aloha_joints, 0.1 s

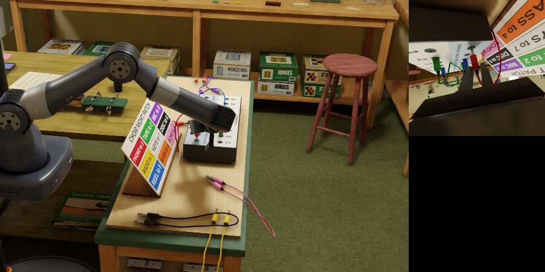R joints -7 68 48 50 93 -125, 578 237 132, -42 72 -55, -86 -51 -1, 20. Torso joints 529. Base. Camera 772 -1329 998, -9 86 -49, 99 12 2
[-0.124, 1.183, 0.838, 0.874, 1.625, -2.182, 0.18, 0.529, 0.000, 0.000, 0.000]

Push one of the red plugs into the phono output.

[-0.127, 1.160, 0.845, 0.877, 1.634, -2.168, 0.18, 0.529, 0.000, 0.000, 0.000]
